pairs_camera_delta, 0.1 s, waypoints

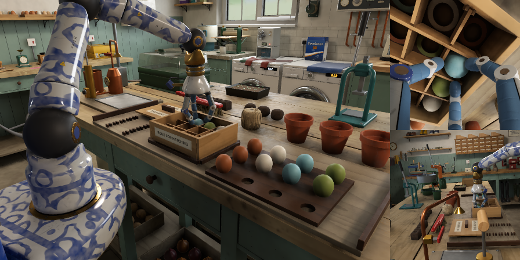R 9 -39 942, 5 92 38, 71 -30 63, 37, tips 0 -27 147, 21 13 147, -24 14 147. Base. Camera 386, -2 -93 -36

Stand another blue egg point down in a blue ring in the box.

position x=+0 y=-1 z=+1 grip=+1 thumb thumb_x=+0 thumb_y=+0 thumb_z=+0 index index_x=+2 index_y=+1 index_z=+0 middle middle_x=+1 middle_y=-1 middle_z=+0 | base forward=+0 left=+0 turn_left=+0.0
